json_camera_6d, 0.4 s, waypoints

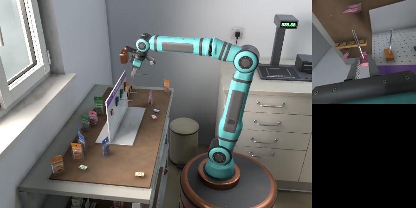R -132 -183 1831, -31 69 65, -16 64 -75, 21. Camera 1768, -1 -88 -48
{"arm": {"position": [-0.132, -0.183, 1.831], "rotation": [0.937, 0.338, 0.093, -0.155, 0.638, -0.754], "gripper": 0.021}}

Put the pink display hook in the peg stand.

{"arm": {"position": [-0.144, -0.133, 1.676], "rotation": [0.911, 0.385, 0.149, -0.135, 0.618, -0.775], "gripper": 0.000}}
